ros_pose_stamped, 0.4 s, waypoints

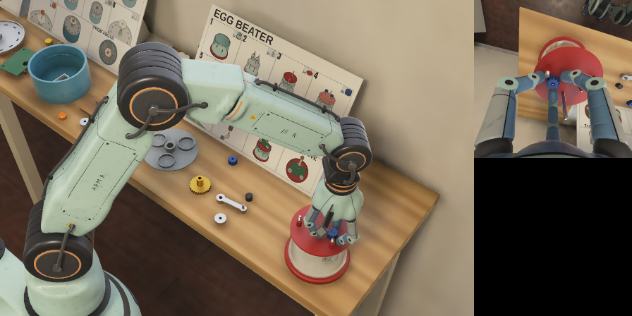R 349 -345 121, -1 -3 -100, 27 96 -3, 29, tips 0 -23 147, 20 11 147, -20 11 146. Base. Camera -312 -646 1170, 50 41 -76, 64 -77 0
pose: {position: {x: 0.3490, y: -0.3450, z: 0.1215}, orientation: {x: -0.137, y: -0.990, z: 0.013, w: 0.002}}
gripper: {position: 0.0295}
thumb: {thumb_x: 0.0000, thumb_y: -0.0228, thumb_z: 0.1465}
index: {index_x: 0.0198, index_y: 0.0112, index_z: 0.1467}
middle: {middle_x: -0.0195, middle_y: 0.0114, middle_z: 0.1464}
base: {forward: 0.0000, left: 0.0000, turn_left: 0.000}

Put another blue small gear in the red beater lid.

pose: {position: {x: 0.3519, y: -0.3378, z: 0.1759}, orientation: {x: -0.146, y: -0.989, z: 0.014, w: 0.001}}
gripper: {position: 0.0331}
thumb: {thumb_x: 0.0000, thumb_y: -0.0248, thumb_z: 0.1465}
index: {index_x: 0.0208, index_y: 0.0122, index_z: 0.1467}
middle: {middle_x: -0.0215, middle_y: 0.0124, middle_z: 0.1464}
base: {forward: 0.0000, left: 0.0002, turn_left: 0.000}
